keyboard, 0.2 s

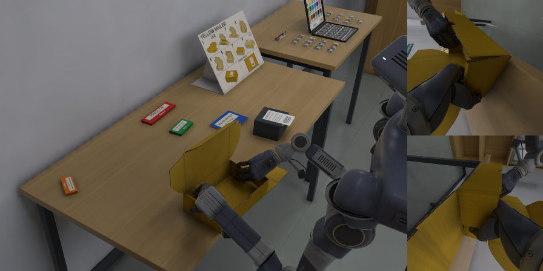R 139 1007 1218, -68 59 43, -54 0 -84, 0, tips 15 39 124, 21 51 126, 2 50 125, -12 49 121, -27 47 108. L -17 1002 1051, -59 71 38, -63 -11 -77, 15, tips 14 -31 123, 20 -63 124, 4 -60 124, -13 -60 122, -28 -62 109. Base. Camera 1040, 0 57 82, 100 -1 0

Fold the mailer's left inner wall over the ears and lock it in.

L> x14 thumb 0 -2 -1 index 0 2 -1 middle 0 -2 0
